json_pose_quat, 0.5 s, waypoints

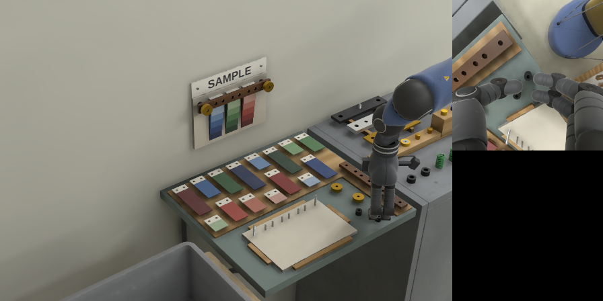R 499 -206 33, -1 0 -100, -70 72 0, 15, tips 0 -19 158, 15 18 160, -15 18 160. Base. Camera -318 1038 1225, 61 -55 -57, -67 -74 0
{"arm": {"position": [0.499, -0.206, 0.033], "rotation": [0.003, 0.377, -0.926, -0.001], "gripper": 0.015, "thumb": [0.000, -0.019, 0.158], "index": [0.015, 0.018, 0.160], "middle": [-0.015, 0.018, 0.160]}, "base": [0.000, 0.000, 0.000]}

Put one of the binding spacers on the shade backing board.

{"arm": {"position": [0.500, -0.203, 0.010]}}
